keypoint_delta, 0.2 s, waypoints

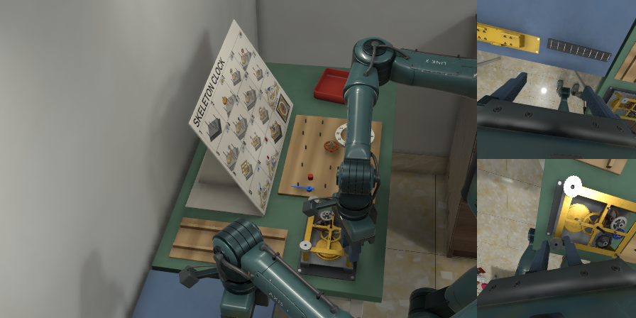R 160 1065 863, 0 100 0, -26 0 97, 29. L -51 966 634, 0 100 0, 22 0 97, 110. Base. Camera 1139, -4 68 73, 100 7 0

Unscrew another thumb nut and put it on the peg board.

R500500500474500500526500500 L500500500 B500500500
